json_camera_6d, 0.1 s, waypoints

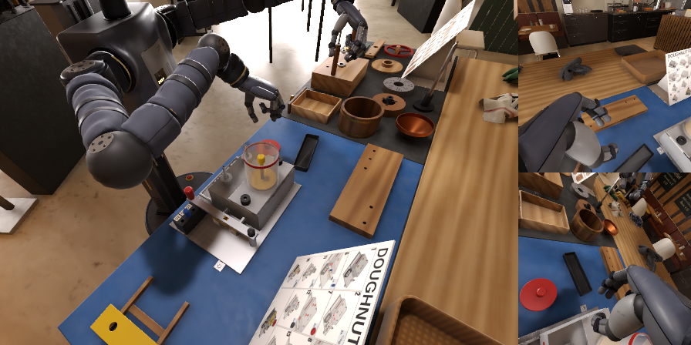R 15 -159 691, 8 71 70, 98 -19 8, 36, tips 15 22 124, 24 72 125, 6 73 125, -10 40 66, -22 39 60. L 234 -340 695, -32 89 34, -77 -45 45, 35, tips 15 -22 124, 23 -72 125, 6 -72 125, -10 -40 66, -22 -39 60. Base. Camera 625, -5 -66 -75
{"right": {"position": [0.015, -0.159, 0.691], "rotation": [-0.185, -0.676, 0.713, 0.979, -0.187, 0.076], "gripper": 0.036, "thumb": [0.015, 0.022, 0.124], "index": [0.024, 0.072, 0.125], "middle": [0.006, 0.073, 0.125], "ring": [-0.010, 0.040, 0.066], "little": [-0.022, 0.039, 0.060]}, "left": {"position": [0.234, -0.340, 0.695], "rotation": [-0.550, 0.113, -0.828, -0.771, -0.451, 0.451], "gripper": 0.035, "thumb": [0.015, -0.022, 0.124], "index": [0.023, -0.072, 0.125], "middle": [0.006, -0.072, 0.125], "ring": [-0.010, -0.040, 0.066], "little": [-0.022, -0.039, 0.060]}, "base": [0.000, 0.000, 0.000]}

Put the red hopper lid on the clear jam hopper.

{"right": {"position": [0.019, -0.158, 0.797], "rotation": [-0.189, -0.714, 0.674, 0.980, -0.183, 0.081], "gripper": 0.036, "thumb": [0.015, 0.021, 0.124], "index": [0.024, 0.072, 0.125], "middle": [0.006, 0.073, 0.126], "ring": [-0.010, 0.040, 0.066], "little": [-0.022, 0.039, 0.060]}, "left": {"position": [0.234, -0.340, 0.695], "rotation": [-0.549, 0.119, -0.827, -0.774, -0.447, 0.449], "gripper": 0.035, "thumb": [0.015, -0.022, 0.124], "index": [0.023, -0.071, 0.125], "middle": [0.007, -0.072, 0.125], "ring": [-0.010, -0.040, 0.066], "little": [-0.021, -0.039, 0.059]}, "base": [0.000, 0.000, 0.000]}
